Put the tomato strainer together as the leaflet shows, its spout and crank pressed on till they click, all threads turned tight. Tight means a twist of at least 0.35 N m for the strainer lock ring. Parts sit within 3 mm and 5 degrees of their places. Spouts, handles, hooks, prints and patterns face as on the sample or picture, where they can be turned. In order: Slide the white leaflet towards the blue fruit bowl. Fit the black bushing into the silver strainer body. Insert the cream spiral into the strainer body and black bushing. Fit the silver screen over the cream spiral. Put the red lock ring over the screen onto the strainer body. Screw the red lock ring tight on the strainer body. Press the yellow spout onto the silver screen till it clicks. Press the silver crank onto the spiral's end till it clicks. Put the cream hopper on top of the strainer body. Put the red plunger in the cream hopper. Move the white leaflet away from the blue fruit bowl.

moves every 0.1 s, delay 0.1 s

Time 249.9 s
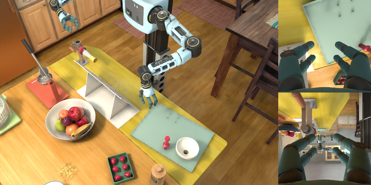C551 R384793642565545438569500572038t519473631i519527631m481527631r481472631e413752714 L519808480516597480557474422045t518531631i519470631m481470631r481530631e577736524

L549500446481504487500
L549501446480504487500
L549503446480505488500
L549504447481505488500
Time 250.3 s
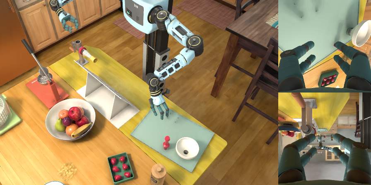C551 R384793642564545438569500572038t519473631i519527631m481527631r481472631e413752714 L536808460528586458548449428045t518531631i519470631m481470631r481530631e579735525

L546507449483505489500
L542509453485504490500
L533512461489503493500
L524513470492502495500
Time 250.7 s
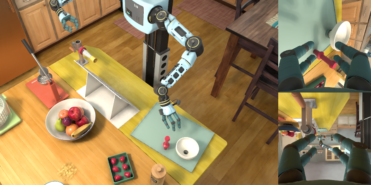C551 R384793642564545438569500572038t519473631i519527631m481527631r481472631e413752714 L550810443535574442538433436045t518531631i519470631m481470631r481530631e578736525

L515512481
L509509489
hold
L502502499
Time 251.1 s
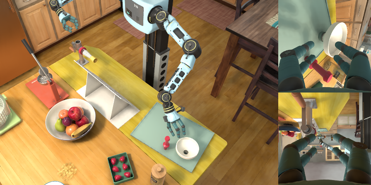C551 R384793642564545438569500572038t519473631i519527631m481527631r481472631e413752714 L557815434537569437534427440045t518531631i519470631m481470631r481530631e575739523

hold
hold
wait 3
R500500502 L499499502
hold
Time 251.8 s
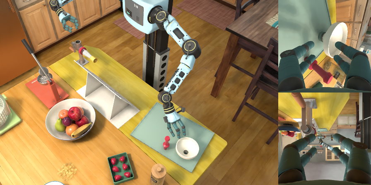C551 R384793642565545438569500572038t519473631i519527631m481527631r481472631e413752714 L557815434537568437534427441045t518531631i519470631m481470631r481530631e575739523

hold
hold
L502501499
L503503498
L504507495
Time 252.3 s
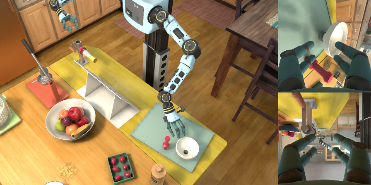C551 R384793642565545438569500572038t519473631i519527631m481527631r481472631e413752714 L557815434537568437534427441045t518531631i519470631m481470631r481530631e575739523

L505509492
L507512489
L509514488
L509514488
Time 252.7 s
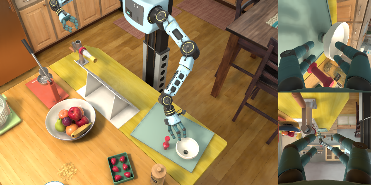C551 R384793642564545438569500572038t519473631i519527631m481527631r481472631e413752714 L558818431537568437534427441045t518531631i519470631m481470631r481530631e572741522

L508512489
L505508492
L503505496
L502502499
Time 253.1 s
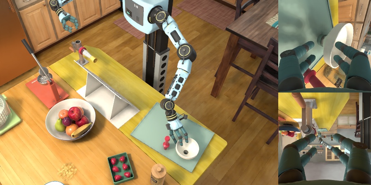C551 R384793642564545438569500572038t519473631i519527631m481527631r481472631e413752714 L561823427537569437534427440045t518531631i519470631m481470631r481530631e568745520

hold
hold
hold
Lt500495500i500505500m500505500r500495500
hold
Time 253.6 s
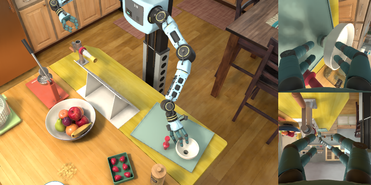C551 R384793642564545438569500572038t519473631i519527631m481527631r481472631e413752714 L561824426537568437534427441044t518530631i519470631m481470631r481530631e568745520

Li500505500m500505500
Lt500495500i500505500m500505500r500495500
Li500505500m500505500r500495500
Lt500496500i500505500m500505500r500495500
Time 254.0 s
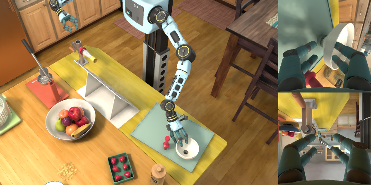C551 R384793642565545438569500572038t519473631i519527631m481527631r481472631e413752714 L561824426537568437534427441034t518525631i519475631m481475631r481525631e568745520

Lt500496500i500505500m500505500r500495500
Lt500496500i500505500m500505500r500495500
Lt500496500i500505500m500505500r500496500
Lt500496500i500505500m500505500r500496500
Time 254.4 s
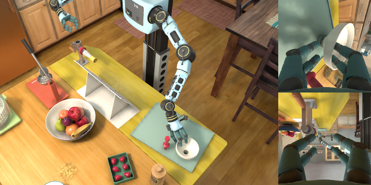C551 R384793642565545438569500572038t519473631i519527631m481527631r481472631e413752714 L561824426537568437534427441023t518520631i519481631m481481631r481519631e568745520

Lt500496500i500505500m500505500r500496500
Lt500496500i500505500m500505500r500496500
Lt500496500i500505500m500505500r500496500
Lt500496500i500505500m500505500r500496500
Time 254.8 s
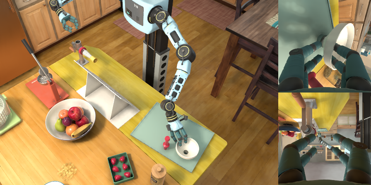C551 R384793642565545438569500572038t519473631i519527631m481527631r481472631e413752714 L561824426537568437534427441012t518515631i519486631m481486631r481515631e568745520

Lt500496500i500505500m500505500r500496500
Lt500496500i500505500m500505500r500496500
Lt500496500i500505500m500505500r500496500
Li500504500r500495500
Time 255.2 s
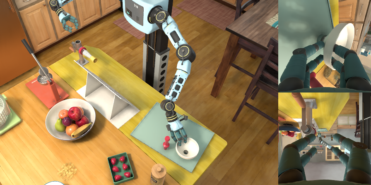C551 R384793642565545438569500572038t519473631i519527631m481527631r481472631e413752714 L561824426537568437534427441002t518510631i519492631m481492631r481510631e568745520

Lt500494497i500510495m500510495r500491496
Lt500482490i500528482m500527482r500473483
Lt501472481i500540465m500540465r500460467
Lt501470478i500542460m500542460r500458462
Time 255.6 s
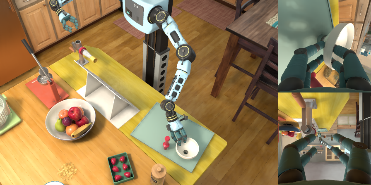C551 R384793642565545438569500572038t519473631i519527631m481527631r481472631e413752714 L561824426537568437534427441000t518507630i519495631m481495631r481508630e568745520

L501499501t501471479
Lm500541461
hold
Lt500472480
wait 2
L500496501
L500492501
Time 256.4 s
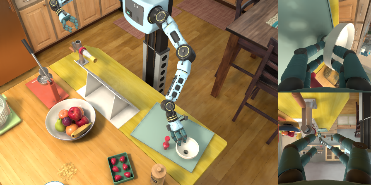C551 R384793642564545438569500572038t519473631i519527631m481527631r481472631e413752714 L561824426537568437534427440000t518507629i519495630m481495630r481507630e568745520

L500485501
L501478501
L501470502
L499464505500501501500
